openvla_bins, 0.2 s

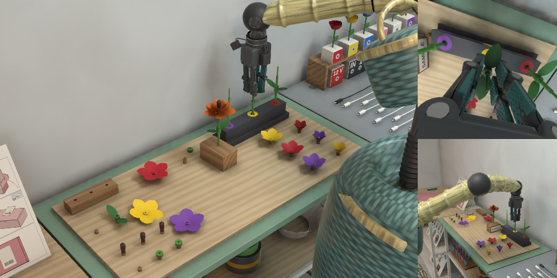R 141 -163 1920, 0 83 56, 75 -37 54, 21. Base. Camera 1126, 0 -82 -57

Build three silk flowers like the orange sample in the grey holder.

128 140 137 128 128 128 34 128 128 128
